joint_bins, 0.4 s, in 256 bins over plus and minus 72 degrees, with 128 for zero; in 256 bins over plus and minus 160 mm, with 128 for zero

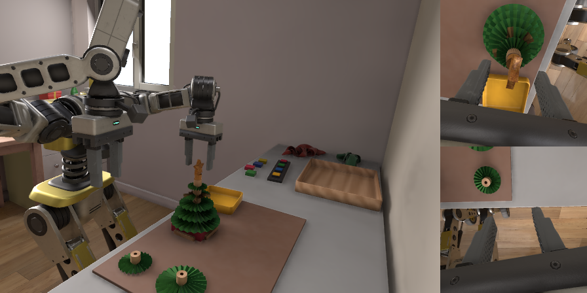R joints 146 74 -122 111 -69 106 -144, 348 -359 259, 0 0 -100, 0 -100 0, 46. L joints 104 -3 -86 69 102 -98 -28, 438 -81 216, 0 0 -100, -98 19 0, 57. Torso joints 375. Base. Camera 688 -790 471, -25 93 -26, 96 28 7

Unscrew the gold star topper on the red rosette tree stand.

128 128 128 128 128 128 128 107 127 128 128 129 127 129 129 133 128 128 128 128
